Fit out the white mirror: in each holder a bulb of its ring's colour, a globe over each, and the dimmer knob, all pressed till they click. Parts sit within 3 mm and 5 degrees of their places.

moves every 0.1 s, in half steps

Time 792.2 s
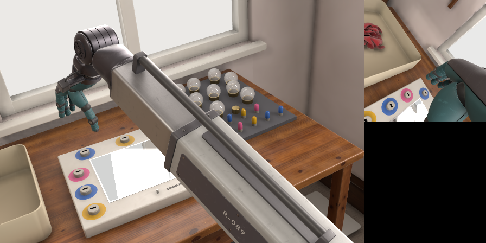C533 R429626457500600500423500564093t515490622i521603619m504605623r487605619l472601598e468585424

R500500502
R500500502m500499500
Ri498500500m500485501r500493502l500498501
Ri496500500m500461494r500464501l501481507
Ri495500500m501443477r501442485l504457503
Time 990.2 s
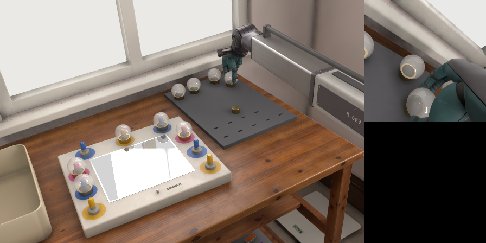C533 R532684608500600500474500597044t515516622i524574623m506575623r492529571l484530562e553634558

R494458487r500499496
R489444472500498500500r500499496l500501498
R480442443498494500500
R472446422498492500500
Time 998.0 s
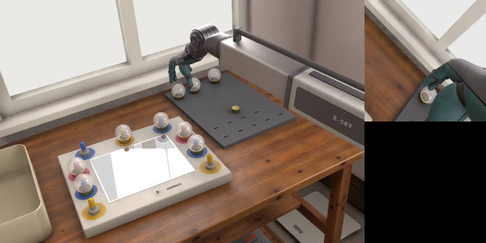C533 R486664565495600507439492579065t515508622i524587623m506587623r492532578l481533571e524619522

R485512603506506503500
R487516595504504503500
R489520585504504503500
R490524567
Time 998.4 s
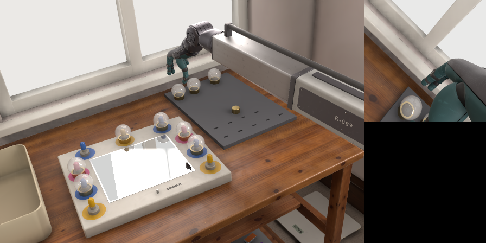C533 R483668587493599509442489581065t515508622i524587623m506587623r492532578l481533571e520622540

R493526548
R497524528
R500520512
R500512502
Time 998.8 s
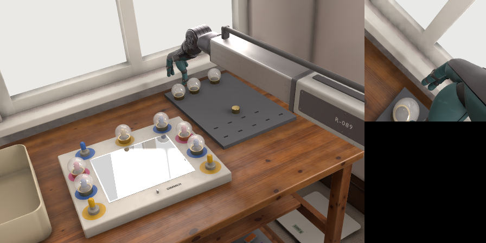C533 R482673593493599510442488581065t515508622i524587623m506587623r492532578l481533571e519627546

hold
hold
hold
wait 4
R500512500
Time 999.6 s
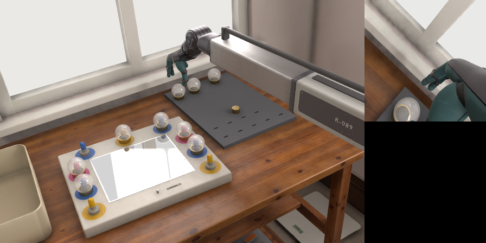C533 R482673592493599510442488581065t515508622i524587623m506587623r492532578l481533571e519627546

R498526500
R498538500
R500542500
R500538502
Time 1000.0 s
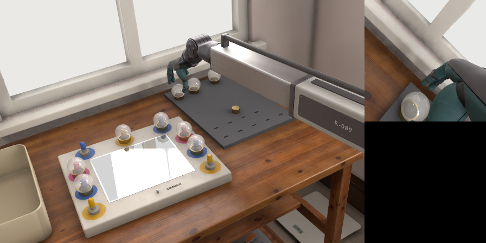C533 R482681592493599510442488581065t515508622i524587623m506587623r492532578l481533571e519634546

R500526502m500498500
R500518500t500503500i500496500m500495500
R500510500m500495500
Rt500503500m500495500
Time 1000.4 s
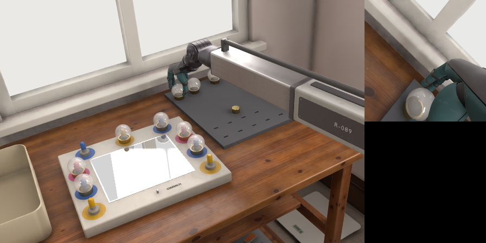C533 R482684592493599510442488581058t515510622i524584623m506582623r492532578l481533571e519637546

Rt500503500i500497500m500495500
R500500500t500503500i500497500m500495500
Rt500503500i500497500m500495500
Rt500504500i500497500m500495500
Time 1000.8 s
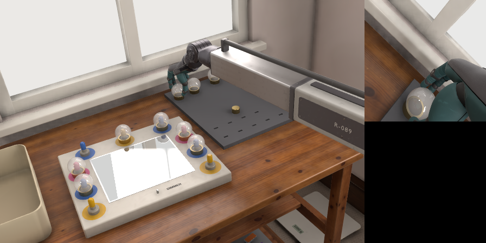C533 R482685592493599510442488581050t516513622i524580623m506576623r492532578l481533571e519637546

Ri500497500m500495500
Rt499499500i500497500m500501500
Ri500496500m500501500
Ri500495500
Ri500494500
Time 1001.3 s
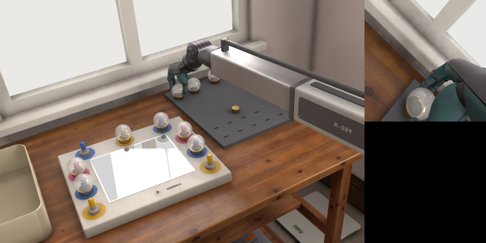C533 R482684592493599510442488581049t515513622i524576623m506577623r492532578l481533571e519637546

Ri500498500m500499500
Rt501509499i500496499m500495499r500499498l501500499
Rt502518498i499492499m500491498r500499496l501499496
Rt502522496i499489498m500489497l502499496
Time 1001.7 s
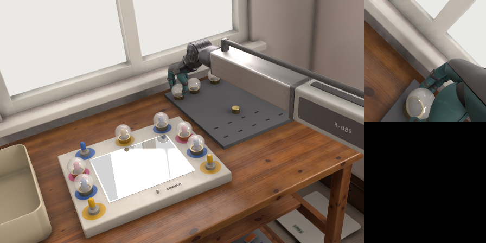C533 R482684592493599510442488581046t515514622i524574623m506575623r492531577l482532570e519637546

R500498500i499488498r500499496l502499496
R500490500t502523495i499486498m499488497r500499496l502500496
R498476498i498487498r500499496l501499496
R492458490r500499496l501499496
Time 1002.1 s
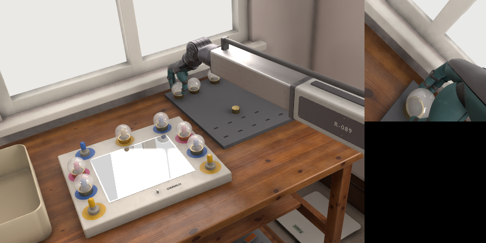C533 R482682592493599510442488581044t515515622i524573623m506574623r492530572l483531563e518635546

R482444478500498500500r500499496l501499496
R463440459500496500500r500499496
R446448439500494500500r500499496l500500498
R434462427500492500500r500499496l500501498
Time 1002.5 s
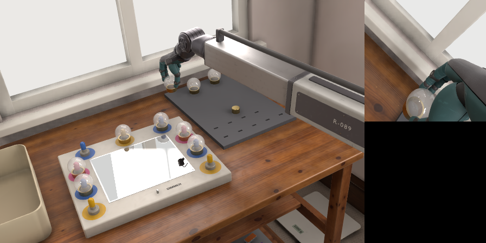C533 R476672586493599510441488580044t515514622i524573623m506574623r492529568l484530559e513625539

R431478422500492500500
R429486422500490502500
R429490422500488502500t501523494m500490497r500501497
R429490420498488500500
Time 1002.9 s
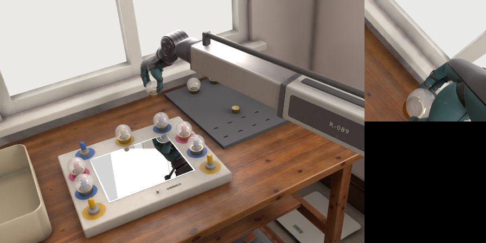C533 R461667569492599510436487575044t515514622i524573623m506574623r492528566l483531557e502622526

R429490420498488500500
R429492420500488500500
R429492420500488500500
R429492420500486500500
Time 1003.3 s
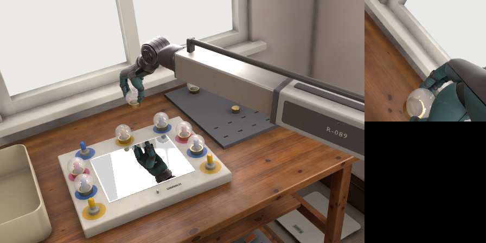C533 R444665550492599509428488569044t514515622i524573623m506574623r493529564l483531557e490620512

R429492422498486502500
R429492422498488502500
R429490420500488500500
R431490420500490500500
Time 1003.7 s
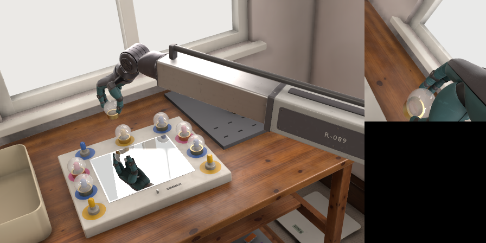C533 R428663532491599508422488562044t514515622i524573623m506574623r493529564l483531557e478619500

R431492422498490500500
R434494427498492502500
R439498432500494502500
R449506444500496500500
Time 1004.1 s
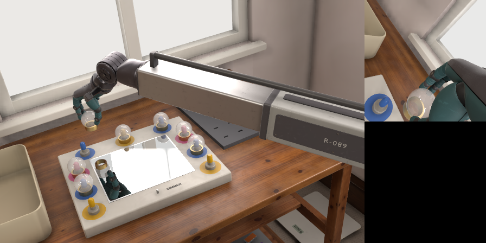C533 R416662518490599507419488558043t514515622i524573623m506574623r493529564l483531557e466618488

R461512456500496500500
R476514473
R490514488
R498510498
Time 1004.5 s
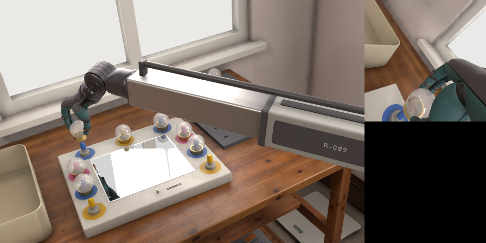C533 R408665509490599507418488556043t514515622i524573623m506574623r493529564l483531557e461620482

hold
hold
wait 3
R501500504
hold
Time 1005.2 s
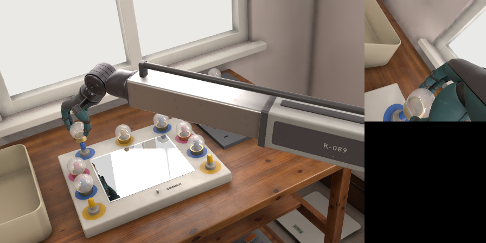C533 R408666509490599507418488556043t514515622i524573623m506574623r493529564l483531557e461621482

hold
hold
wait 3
R502514500496500499500t504535489i498480496m500483495
R500530498494500497500t506549478i497472492m500475490
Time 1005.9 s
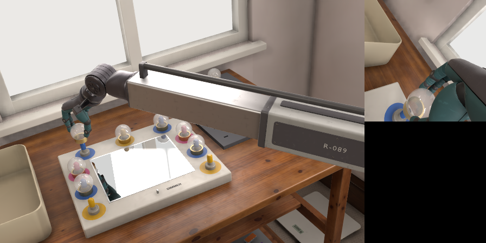C533 R408668509491599505418489556043t514515622i524573623m506574623r493529564l483531557e461622483

R500540500t506550477i497471492m499474490
R500540500498500500500t507551475i497470491m499472489
R502538500
R502530502
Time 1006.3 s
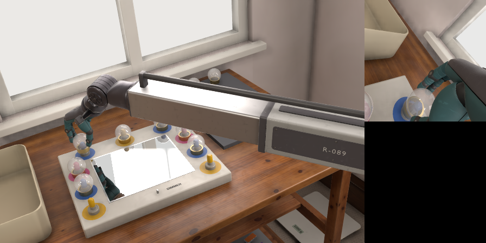C533 R408676509491600504418491556041t513516622i527571623m509574623r493529564l483531557e460629483

R502522502
R502518502t509548477i493473492m496473489r499500498
R502518500t510541483i493477494m496477492l500500499
R502518500
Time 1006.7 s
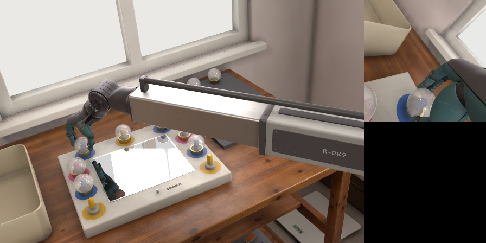C533 R408679509491600504418490556042t513517622i525572623m508575623r492529564l483531556e460632483

R502522500t510545480i495474492m497474490l501500500
R502528500t509549477i496470491m498472489l501500501
R502532502t507550475m498471488
R502532500
